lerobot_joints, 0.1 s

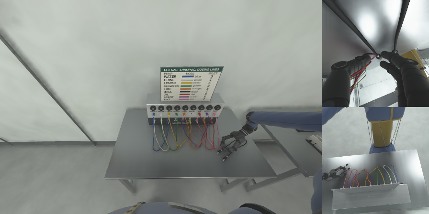R joints 76 60 -125 68 -59 60 -90, 561 -546 879, -33 73 -60, -94 -20 28, 25, tips 0 -24 176, 15 24 178, -15 24 178. Torso joints 924. Base. Camera 139 -11 1745, 73 -1 -68, -1 -100 -1
{"j1.pos": 76.0, "j2.pos": 59.8, "j3.pos": -124.9, "j4.pos": 68.3, "j5.pos": -59.2, "j6.pos": 60.3, "j7.pos": -89.7, "grip.pos": 16, "thumb_x.pos": 0.0, "thumb_y.pos": -23.6, "thumb_z.pos": 175.6, "index_x.pos": 15.2, "index_y.pos": 23.9, "index_z.pos": 178.1, "middle_x.pos": -15.2, "middle_y.pos": 23.8, "middle_z.pos": 178.4, "t1.pos": 924.3, "forward.pos": 0.0, "left.pos": 0.0, "turn_left.pos": 0.0}

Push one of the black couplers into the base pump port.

{"j1.pos": 75.1, "j2.pos": 60.6, "j3.pos": -123.3, "j4.pos": 70.9, "j5.pos": -58.6, "j6.pos": 58.1, "j7.pos": -87.5, "grip.pos": 18, "thumb_x.pos": 0.0, "thumb_y.pos": -25.6, "thumb_z.pos": 177.6, "index_x.pos": 15.2, "index_y.pos": 23.4, "index_z.pos": 177.9, "middle_x.pos": -15.2, "middle_y.pos": 23.8, "middle_z.pos": 177.7, "t1.pos": 923.6, "forward.pos": 0.0, "left.pos": 0.0, "turn_left.pos": 0.0}
